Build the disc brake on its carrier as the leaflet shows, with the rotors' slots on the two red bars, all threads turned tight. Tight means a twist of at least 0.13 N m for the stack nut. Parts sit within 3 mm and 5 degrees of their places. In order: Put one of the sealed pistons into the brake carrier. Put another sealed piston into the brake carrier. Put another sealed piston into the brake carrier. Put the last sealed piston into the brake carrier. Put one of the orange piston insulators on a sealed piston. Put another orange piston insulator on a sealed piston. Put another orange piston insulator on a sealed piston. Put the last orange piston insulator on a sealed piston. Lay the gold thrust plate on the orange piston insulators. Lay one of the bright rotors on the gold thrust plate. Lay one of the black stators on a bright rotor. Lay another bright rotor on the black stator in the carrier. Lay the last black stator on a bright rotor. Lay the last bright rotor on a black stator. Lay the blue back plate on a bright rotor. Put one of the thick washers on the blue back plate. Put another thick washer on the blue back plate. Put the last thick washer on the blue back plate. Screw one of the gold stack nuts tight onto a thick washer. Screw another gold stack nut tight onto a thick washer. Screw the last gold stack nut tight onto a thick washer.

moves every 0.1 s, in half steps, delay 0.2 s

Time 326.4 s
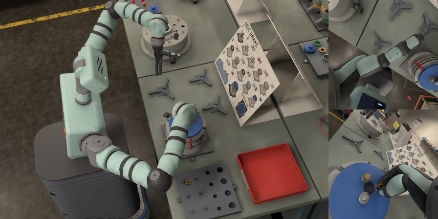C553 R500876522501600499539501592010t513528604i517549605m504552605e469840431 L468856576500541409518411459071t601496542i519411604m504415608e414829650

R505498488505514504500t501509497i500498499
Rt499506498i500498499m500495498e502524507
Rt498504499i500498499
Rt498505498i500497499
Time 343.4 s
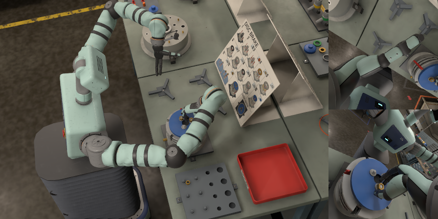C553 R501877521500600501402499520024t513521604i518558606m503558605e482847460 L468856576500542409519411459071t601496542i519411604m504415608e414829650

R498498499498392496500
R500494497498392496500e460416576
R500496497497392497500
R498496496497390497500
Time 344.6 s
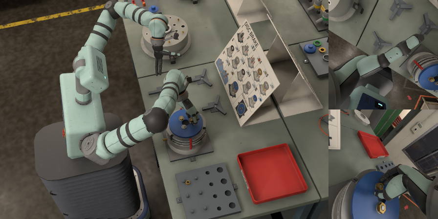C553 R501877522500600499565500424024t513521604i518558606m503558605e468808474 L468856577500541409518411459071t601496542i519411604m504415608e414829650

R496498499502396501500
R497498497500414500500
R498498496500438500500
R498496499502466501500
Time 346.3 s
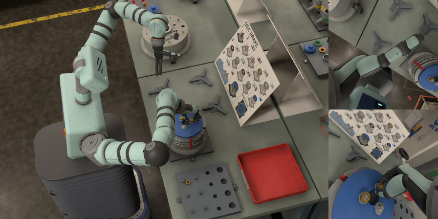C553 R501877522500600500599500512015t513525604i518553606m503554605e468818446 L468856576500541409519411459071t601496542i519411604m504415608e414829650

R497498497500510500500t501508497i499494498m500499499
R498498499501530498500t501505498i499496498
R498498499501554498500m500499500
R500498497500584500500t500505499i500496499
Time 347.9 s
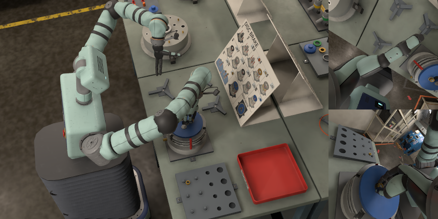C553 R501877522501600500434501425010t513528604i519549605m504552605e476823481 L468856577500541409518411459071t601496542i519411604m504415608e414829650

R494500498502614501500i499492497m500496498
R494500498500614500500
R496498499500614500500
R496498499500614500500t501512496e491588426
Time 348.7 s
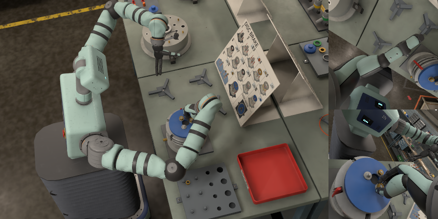C553 R500877521501600499437501577010t512528604i519549605m504552605e480859449 L468856577500541409519411459071t601496542i519411604m504415608e414829650

R499498502501606498500m500494498e482522469
R499498502501588498500
R499498502501564498500
R497498500501532498500
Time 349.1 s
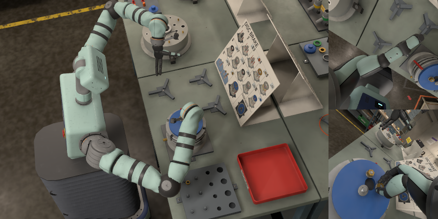C553 R500877522499600499517501598010t513528604i519549605m504553605e475866438 L468856576500541409519411459071t601496542i519411604m504415608e414829650

hold
hold
hold
R498498499500498500500t501507498i499495499m500496499
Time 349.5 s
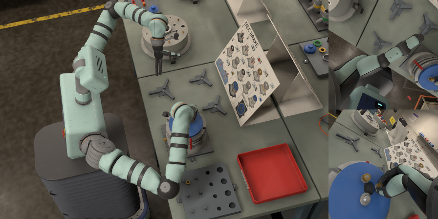C553 R500877522500600500546500589010t513528604i519549605m504552605e475866437 L468856576500541409519411459071t601496542i519411604m504415608e414829650

R498498499500494500500t500502500i500499500m500499500
R498498499500482500500t500499500i500501500m500501500
R498498499500466500500t500499500m500502500
R497498497498434499500t500498500i500502500m500502500
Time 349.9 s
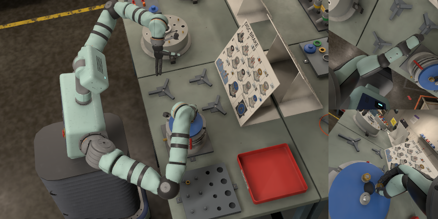C553 R500877522500600500542500591011t513527604i519550606m504552605e475866437 L468856576500541409518411459071t601496542i519411604m504415608e414829650

R497498497498406499500t500498500i500502500m500503500
R500498497500396500500t500495500i500507500m500505500
R500496497500392500500
R498496499500392500500i499504500m500502500
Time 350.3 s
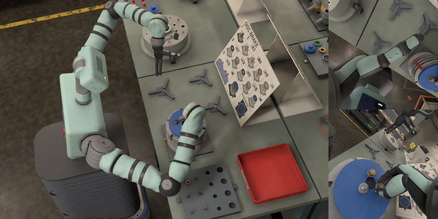C553 R500877522500600499487501599016t513525604i519553606m504555605e476865440 L468856576500542409519411459071t601496542i519411604m504415608e414829650

R497496500500392500500
R498496499500392500500
R500496500500392497500
R500496500500392497500
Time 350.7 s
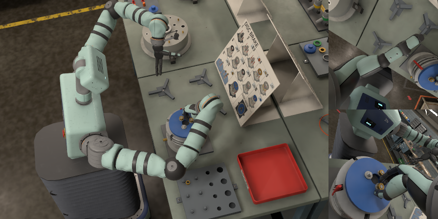C553 R500877521499600500418500558024t513521604i518558605m504558605e481855451 L468856576500542409519411459071t601496542i519411604m504415608e414829650

R498496499498392499500
R497496500498392499500e477394591
R498496499498392496500
R500496497498392496500e461418578
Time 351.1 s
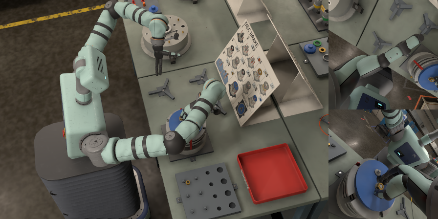C553 R501877522499600501402499479024t513521604i518558605m504558605e482837468 L468856576500541409519411459071t601496542i519411604m504415608e414829650

R500498497497392497500
R500496497498390496500
R500496497500390497500
R497498497498392499500
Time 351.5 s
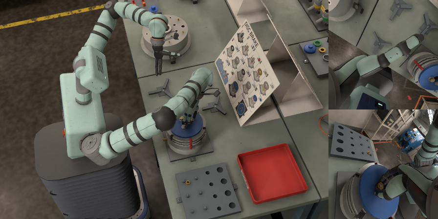C553 R501877522499600501448500414024t513521604i518558605m504558605e474819483 L468856577500541409519411459071t601496542i519411604m504415608e414829650

R497498497498392499500
R497496500500392500500
R497496500501392498500
R498498499501394498500e496496428
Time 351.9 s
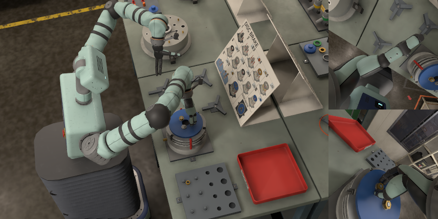C553 R501877522500600500529500404024t513521604i518558605m504558605e469811480 L468856577500541409519411459071t601496542i519411604m504415608e414829650

R497498497500394500500e503514415
R497496497500394500500
R497496497502398501500
R497496497502414501500
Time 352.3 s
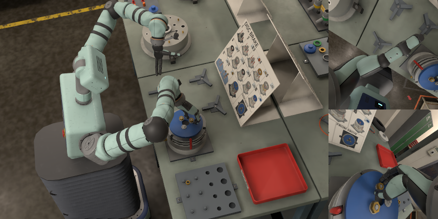C553 R501877523500600499590499457024t513521604i518558605m504558605e468810465 L468856577500541409519411459071t601496542i519411604m504415608e414829650

R497498497502436501500
R498498499503466500500
hold
hold
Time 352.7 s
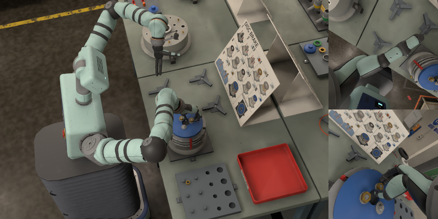C553 R500877522500600499599500514024t513521604i518558605m504558605e466814448 L468856576500541409519411459071t601496542i519411604m504415608e414829650

hold
hold
hold
R497496497500504500500t499505500i500494500m500495500
R498496499500506500500
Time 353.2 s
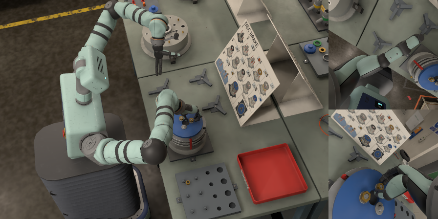C553 R501877523500600500599500516024t513521604i518558605m504558605e466815446 L468856577500541409519411459071t601496542i519411604m504415608e414829650

R498498499500506500500t500505500i500494500m500495500
R498498499500504500500t500504500i500496500m500495500
R498498499500504500500t500503499i500497499m500499499
R498498499500508500500t501506498i499495498m500499499
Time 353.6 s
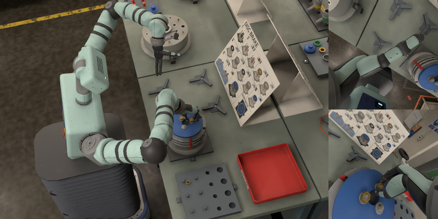C553 R501877522500600500599500512015t513525604i518553606m504554605e466815447 L468856576500541409519411459071t601496542i519411604m504415608e414829650

R498498499500524500500t501508498i499495498
R498496499500546500500m500498499
R498496499500574500500t501508497i500494498
R498498499500598500500t501508497m500497499
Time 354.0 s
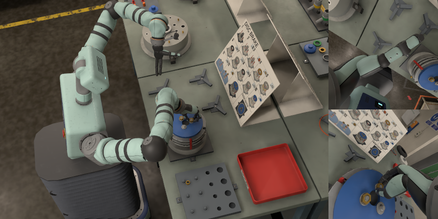C553 R501877522500600500600500503012t513527604i518551605m504552605e466814449 L468856576500541409519411459071t601496542i519411604m504415608e414829650

R500498497500608500500t501509497
R500496497498610499500t501510497i499493498
R498496496498608499500t501512497i499492498m500497499
R498496496500608500500m500496499
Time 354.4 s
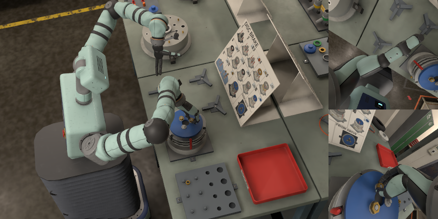C553 R501877522500600501579501439011t513527604i518550605m503552604e468810466 L468856577500541409519411459071t601496542i519411604m504415608e414829650

R498498496500608500500
R497498495500608500500t501512496
R497498495500608500500i499491497
R495498496500608500500
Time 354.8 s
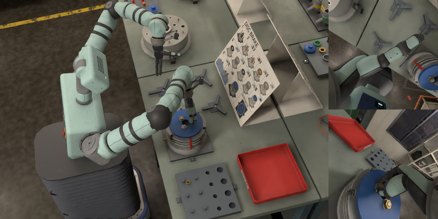C553 R501877522500600500507500400010t513528604i518550605m503552605e470813481 L468856577500541409519411459071t601496542i519411604m504415608e414829650

R495498496500608500500
R495498496500608500500
R494498498500608500500
R494498498500604500500e525554434
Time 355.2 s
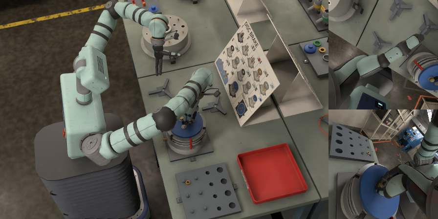C553 R501877522500600500430500428010t513528604i517550606m503552605e475820482 L468856576500541409519411459071t601496542i519411604m504415608e414829650

R494498498500588500500t500511497i500492497
R496498499500566500500
R496498499502536501500i500493497
R497496500502512501500m500497499
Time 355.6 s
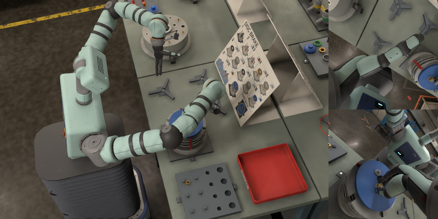C553 R501877521500600500400500496010t513527604i517550605m503551605e480831469 L468856576500541409519411459071t601496542i519411604m504415608e414829650

R497498500500502500500i499495498
hold
hold
R497496500500498500500t501508497i500495498m501498499
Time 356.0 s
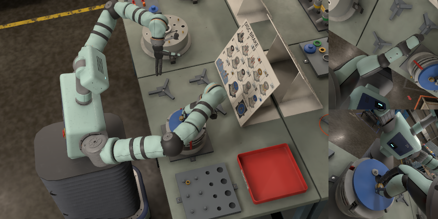C553 R501877521500600500401500513010t512527604i518549605m503552605e480834464 L468856576500541409519411459071t601496542i519411604m504415608e414829650

R497498500500494500500t500503500i500498500m500499500
R494498500501482498500t500499500i500501500m500501500
R493496502501468498500t500499500i500501500
R496498502498438499500t500499500i500502500m500502500
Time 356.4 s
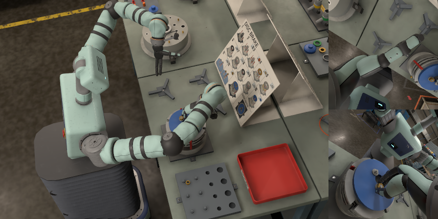C553 R501877521500600500401500511011t512527604i518550605m503552605e480833465 L468856576500541409519411459071t601496542i519411604m504415608e414829650

R497498500498410499500t499499500i500503500m500503500
R497496503500400500500t499496500i500506500m500506500
R496496502500400500500t499495499m500504500
R496496499498416499500t500497499i500504500
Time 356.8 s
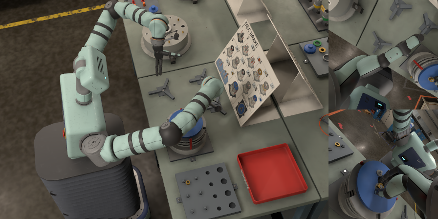C553 R501877521500600500406500466016t513524605i518552605m503554605e478827475 L468856576500542409519411459071t601496542i519411604m504415608e414829650

R498496496498436499500
R500496497498464499500t501500500
hold
hold
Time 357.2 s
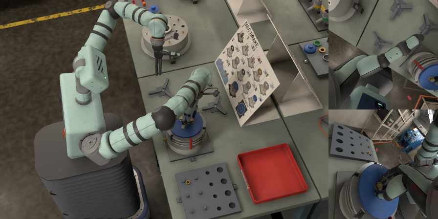C553 R500877522500600500444500417025t512520604i518558605m503558605e473818483 L468856577500541409518411459071t601496542i519411604m504415608e414829650

hold
hold
hold
hold
R498498496
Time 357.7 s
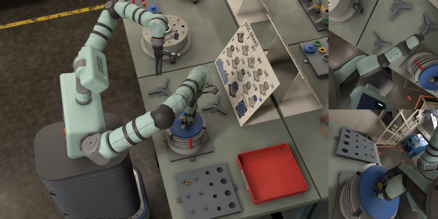C553 R501877522500600500448500415025t513520604i518558605m503558605e473817484 L468856577500541409519411459071t601496542i519411604m504415608e414829650

hold
hold
R497498497
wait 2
R497498497500504500500t500505500i500495500m500495500
R497498497500506500500t500510500i500490500
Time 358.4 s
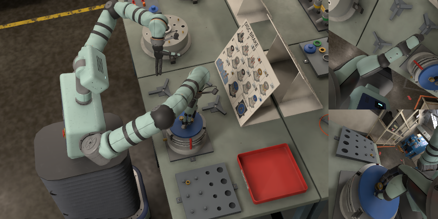C553 R501877522500600500448500415025t513520604i518558605m503558605e473817484 L468856577500541409519411459071t601496542i519411604m504415608e414829650

Ri500495500m500495500
R498498496501502498500t500499500i500497500m500495500
R497498497501504498500t500502499i500497499m501500500
Rt501514496i499489497m501497499
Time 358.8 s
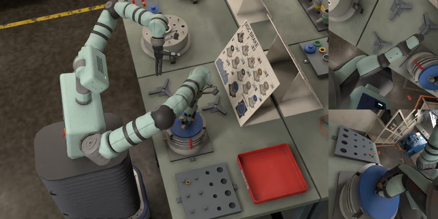C553 R501877522500600500446500416014t513525605i518553606m503552605e473818484 L468856577500541409519411459071t601496542i519411604m504415608e414829650

Rt503526490i499482493m501494497
R498498499500506500500t504533484i498478490m500491495
R497496497500522500500
R494496498500544500500m500489495
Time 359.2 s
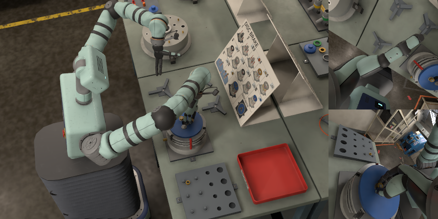C553 R501877522501600500444500417010t513527604i519550605m504551605e473818483 L468856577500541409519411459071t601496542i519411604m504415608e414829650

R494496498502572501500t504530485
R494498498502592501500t505528486i496482491
R493498499500602500500t505526487i496484492m501490495
R494498500500604500500t506524489i496486493
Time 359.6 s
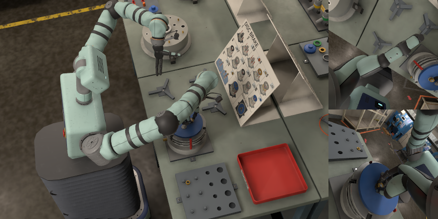C553 R501877522500600500415500447008t511529604i521548605m503551605e476822480 L468856577500541409519411459071t601496542i519411604m504415608e414829650

R496496502502604501500t507523490i497486494m501490495
R496496505503602500500t508522491i498486494
R496496507503586500500t507523491
R498496506502570501500t508523490
